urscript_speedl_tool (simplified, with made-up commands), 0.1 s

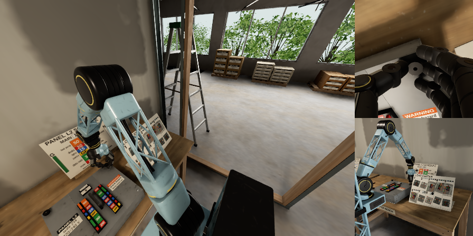R -496 720 495, 0 100 0, 82 0 57, 19, tips 0 -20 176, 30 12 176, 0 23 178, -30 13 176. Base. Camera 835, 0 56 83, 100 0 0

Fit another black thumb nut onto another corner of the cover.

speedl(in_tool([-0.002, 0.003, 0.001, 0.03, 0.00, 1.81]), a=5)
rq_move(247)
set_thumb([0.000, 0.000, 0.000])
set_index([0.000, 0.000, 0.000])
set_middle([0.000, 0.000, 0.000])
set_ring([0.000, 0.000, 0.000])
set_base([0.000, 0.000, 0.00])
